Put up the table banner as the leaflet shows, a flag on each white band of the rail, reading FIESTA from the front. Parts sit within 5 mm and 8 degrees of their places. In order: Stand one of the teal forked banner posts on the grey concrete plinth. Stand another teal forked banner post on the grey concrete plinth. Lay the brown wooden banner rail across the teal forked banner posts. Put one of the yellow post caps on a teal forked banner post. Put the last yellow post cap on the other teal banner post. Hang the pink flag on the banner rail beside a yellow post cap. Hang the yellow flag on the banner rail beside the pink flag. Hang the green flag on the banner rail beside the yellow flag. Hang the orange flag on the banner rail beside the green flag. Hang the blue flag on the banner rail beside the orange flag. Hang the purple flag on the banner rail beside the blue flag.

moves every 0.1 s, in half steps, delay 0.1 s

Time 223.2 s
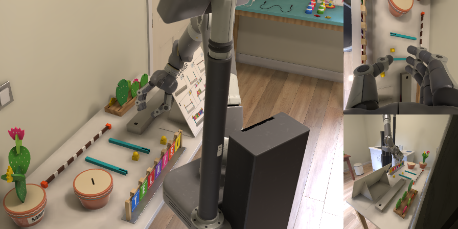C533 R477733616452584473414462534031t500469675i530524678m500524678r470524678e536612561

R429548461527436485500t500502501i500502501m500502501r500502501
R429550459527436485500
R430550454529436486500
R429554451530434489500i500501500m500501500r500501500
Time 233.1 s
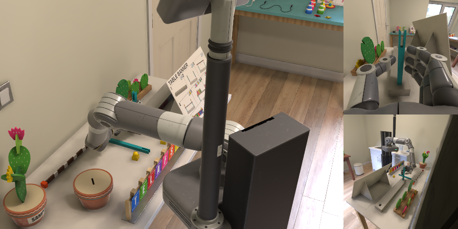C533 R458758660546500589589500454025t500475675i530523678m500523678r470523678e455684540

R479500459
R477498453496504502500r500502500
R481500453492508504500
R492500456480516511500
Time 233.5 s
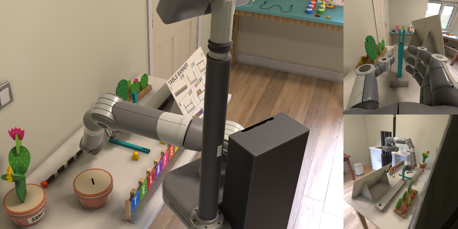C533 R454758651548502588588500452030t500472675i530525678m500525678r470526678e453682535

R498496457470524518500e520424521
R507494458462532527500
R514496461456538536500
R515494467457542541500
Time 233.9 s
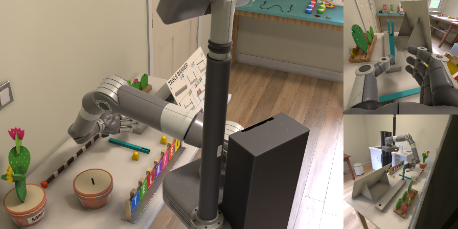C533 R455758641561530573577500436030t500472675i530525678m500525678r470526678e456668539

R517494475461544543500
R517498482464546546500
R516500484470548547500
R513502487474550548500
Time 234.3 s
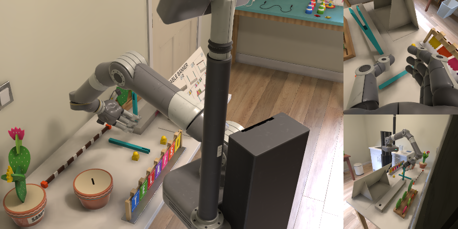C533 R458759635563567539552501414030t500472675i530525678m500525678r470526678e469653552

R510504490478550550500
R507506493485552550500
R506510495491554549500
R502516494496554548500
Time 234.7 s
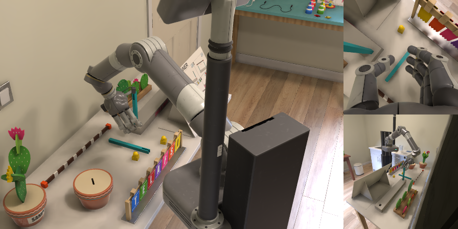C533 R459761631542590507515501401030t500472675i530525678m500525678r470526678e484645564

R497522498500556546500
R492530497505554542500
R491536499507552536500
R491538499507540529500
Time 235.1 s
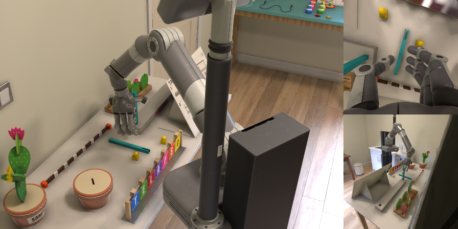C533 R457767630512599498474501403030t500472675i530525678m500525678r470526678e498639570

R494536501506528519500
R498524499503516509500
R500510500
hold
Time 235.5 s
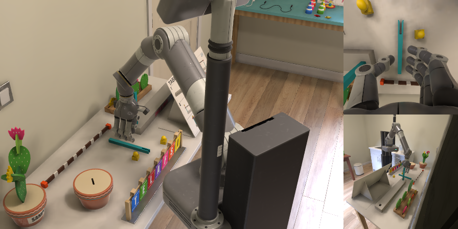C533 R456773630501600500457500410030t500472675i530525678m500525678r470526678e502638573

hold
hold
R500522500500498500500
R502544501500496500500
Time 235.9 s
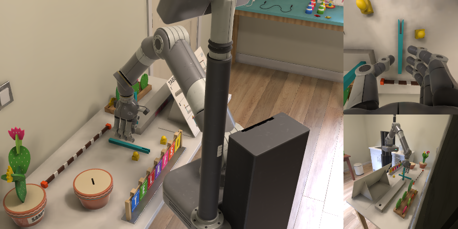C533 R456773630500600500457500410030t500472675i530525678m500525678r470526678e502638573

R502554501
R502550501
R501542498
R500532500
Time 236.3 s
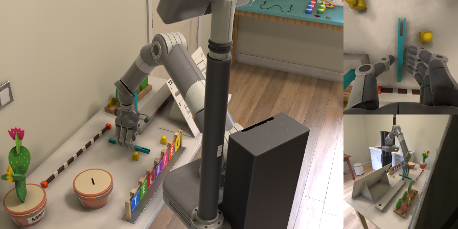C533 R456786630501600500458500409030t500472675i530525678m500525678r470526678e500646577

R500518500
hold
hold
Rt500503500i500496500m500496500r500496500
Rt500511500i500488500m500488500r500488500
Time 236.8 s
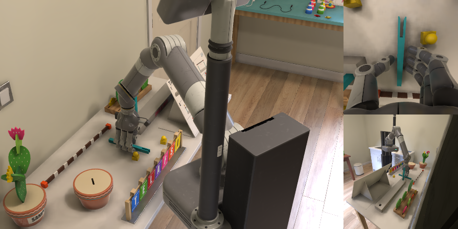C533 R456788630500600500459500409030t500472675i530525678m500525678r470525678e500648577

hold
Rt500510500i500495500m500495500r500495500
Rt500499500
Rt500506497i500496498m500496498r500496498
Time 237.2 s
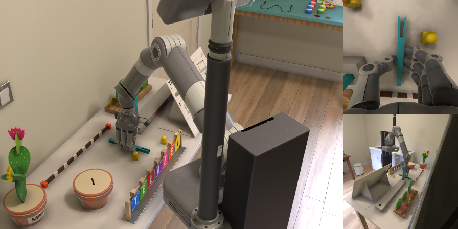C533 R456788630500600500458500409013t500480676i530517679m500517679r470517678e500648577

Rt500513494i500491497m500491497r500491497
Rt500519492i500489496m500489496r500489496
hold
hold
R500476500i500490496
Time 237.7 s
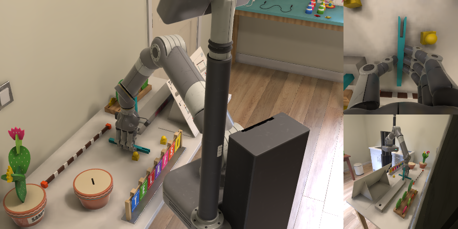C533 R456788630500600500459500409011t500481675i530515678m500515678r470515678e500648577

R500448500
R498420499499500502500
R498404496
R498386496494500501500
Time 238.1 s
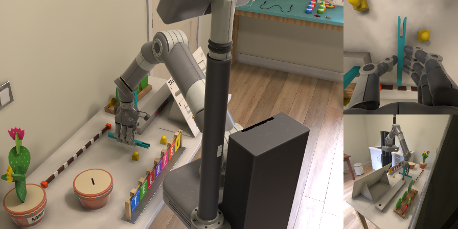C533 R456775630500600500458500409010t500481675i530515678m500515678r470515678e503637573

R499376494489498502500
R503372499491498503500
R504372505
R501370506501498503500
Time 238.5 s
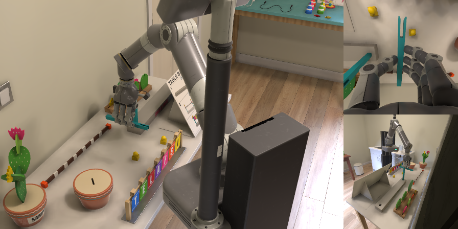C533 R456751629498600495459495409010t500481675i530515678m500515678r470515678e509627568

R501372506503498502500e516448455
R501374503506500499500
R497380501506502495500
R498402499505502493500
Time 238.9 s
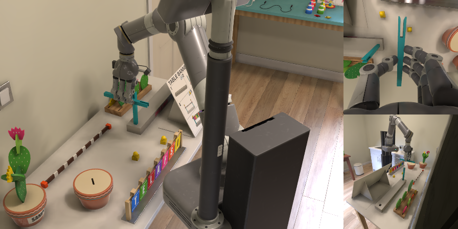C533 R456723630496600498460497408010t500481675i530515678m500515678r470515678e514616559

R500432500501502496500
R501466503
hold
R500500500
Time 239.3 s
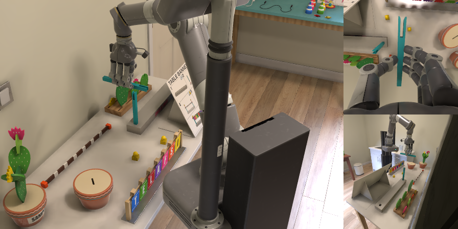C533 R456707630499600500459500409010t500481675i530515678m500515678r470515678e514612554

R500500500
hold
B503500494
B507500483
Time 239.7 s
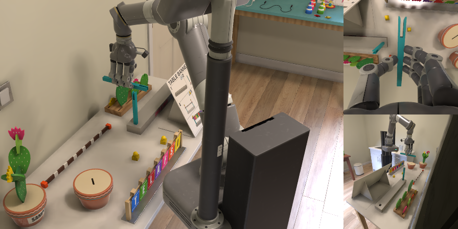C533 R456707630499600500459500409010t500481675i530515678m500515678r470515678e514612554

B513500470
R502500504 B518499459
R502500504 B522499449
B525499441
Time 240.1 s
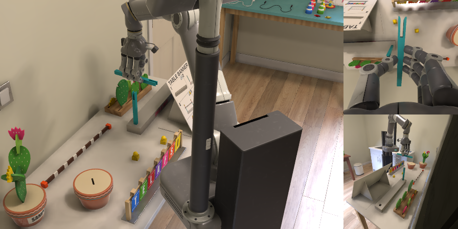C533 R471707648500600500447500415010t500481675i530515678m500515678r470515678e519612565

R502500501 B528498435
B530498429
R504500501 B531498427
B532498426
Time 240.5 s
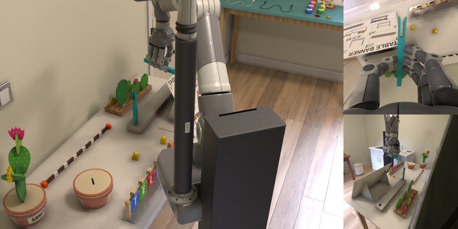C533 R497707670499600500433500426010t500481675i530515678m500515678r470515678e527612578

B532498426
B530498429
B528498435
B525498443
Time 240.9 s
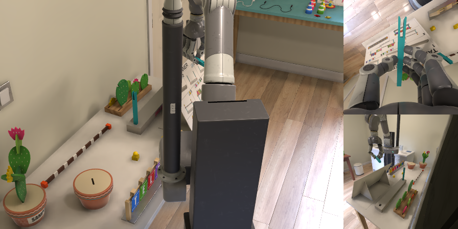C533 R533707690499600500418500443010t500481675i530515678m500515678r470515678e541612593

B521499452
R498500500500500498500 B517499462
B512499472
R498500498 B506499484
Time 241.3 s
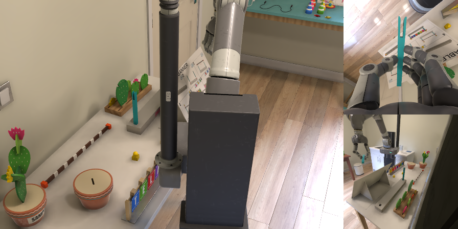C533 R557707698500600500411500455010t500481675i530515678m500515678r470515678e553612602

R496498496 B504499497
B510499512
B521500528
R497504506 B532501545
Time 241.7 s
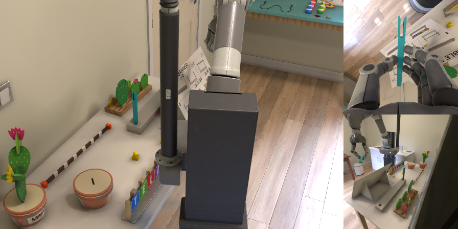C533 R554706703500600501411500454010t500481675i530515678m500515678r470515678e553612608

B541502557
R494500502 B548502565
B552503569
B552503570
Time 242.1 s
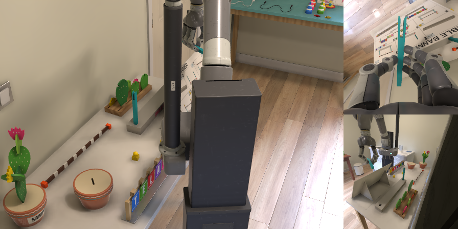C533 R525707721500600500420500440010t500481675i530515678m500515678r470515678e542612624

R498500500500498500500 B549503566
B543503558
R501498496500500500500 B534502547
R503498497 B524501531
